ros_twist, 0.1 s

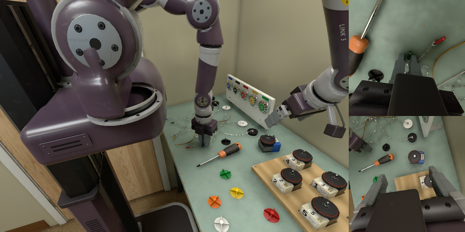R 493 -131 206, 3 55 -83, 100 -6 0, 94. L 310 60 13, 0 0 -100, -60 80 0, 14. Base. Camera 92 -475 528, 16 83 -53, 96 -25 -11

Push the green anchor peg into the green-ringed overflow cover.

right_twist: {linear: {x: 0.000, y: 0.000, z: 0.000}, angular: {x: 0.00, y: 0.00, z: 0.00}}
right_gripper: {position: 0.094}
left_twist: {linear: {x: 0.000, y: 0.000, z: 0.000}, angular: {x: 0.00, y: 0.00, z: 0.00}}
left_gripper: {position: 0.000}
cmd_vel: {linear: {x: 0.000, y: 0.000}, angular: {z: 0.00}}
